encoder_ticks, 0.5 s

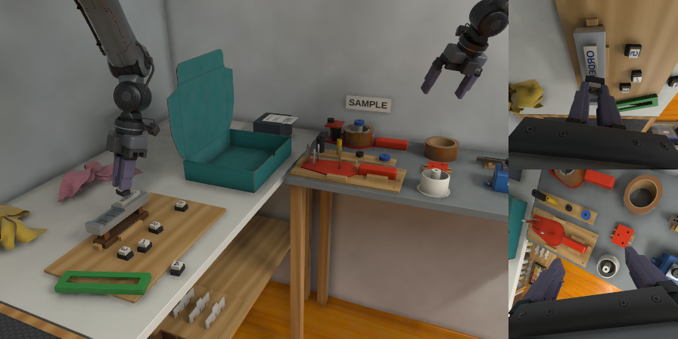R joints 46 27 -49 73 -66 -31 -93, 593 -131 269, 26 31 -91, 36 -91 -21, 94. L joints 18 74 -64 73 -59 -13 -121, 195 631 131, -29 15 -94, -45 -89 0, 17. Torso joints 702. Base. Camera -627 100 593, 88 22 -43, 22 -97 -4
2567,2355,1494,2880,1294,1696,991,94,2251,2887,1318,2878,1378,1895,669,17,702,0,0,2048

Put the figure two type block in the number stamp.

2567,2355,1494,2879,1294,1696,991,94,2203,2893,1330,2835,1397,1974,785,1,702,0,0,2048
